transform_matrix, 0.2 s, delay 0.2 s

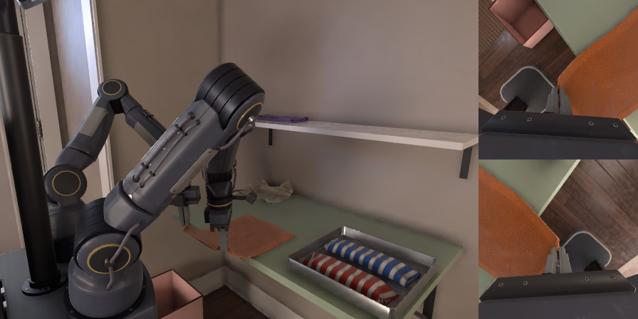R 383 -135 68, 8 0 -100, -70 -71 -6, 4. L 381 73 67, 8 0 -100, 71 -71 6, 3. Base. Camera -90 -755 489, 63 74 -22, 76 -65 -1
right matrix: 0.709 -0.700 0.083 0.383 -0.703 -0.711 0.002 -0.135 0.058 -0.060 -0.997 0.068; gripper: 0.004
left matrix: 0.703 0.706 0.080 0.381 0.709 -0.706 0.000 0.073 0.056 0.057 -0.997 0.067; gripper: 0.003
base: 0.000 0.000 0.000

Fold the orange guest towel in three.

right matrix: 0.710 -0.705 0.006 0.392 -0.705 -0.710 -0.006 -0.134 0.008 0.000 -1.000 0.080; gripper: 0.001
left matrix: 0.705 0.709 0.003 0.391 0.709 -0.705 0.001 0.073 0.003 0.001 -1.000 0.081; gripper: 0.001
